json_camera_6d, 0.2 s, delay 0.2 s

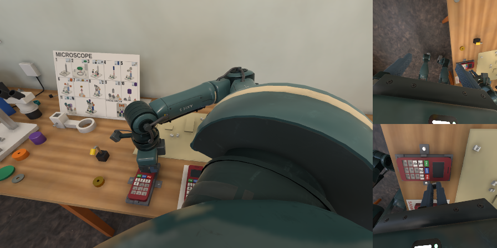R -104 137 497, 0 73 69, -10 -68 72, 9. L -423 68 170, 0 73 68, 55 -57 61, 110. Base. Head -57 43. Camera 1286, 0 -73 -68
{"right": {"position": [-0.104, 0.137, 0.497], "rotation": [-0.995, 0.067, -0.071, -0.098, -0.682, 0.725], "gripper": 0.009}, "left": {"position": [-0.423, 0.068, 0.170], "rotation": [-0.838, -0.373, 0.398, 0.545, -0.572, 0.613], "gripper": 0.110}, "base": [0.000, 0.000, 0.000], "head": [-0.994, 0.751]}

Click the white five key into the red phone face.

{"right": {"position": [-0.142, 0.174, 0.473], "rotation": [-0.993, -0.080, 0.085, 0.117, -0.677, 0.726], "gripper": 0.007}, "left": {"position": [-0.423, 0.068, 0.170], "rotation": [-0.838, -0.372, 0.398, 0.545, -0.572, 0.613], "gripper": 0.110}, "base": [0.000, 0.000, 0.000], "head": [-0.992, 0.750]}
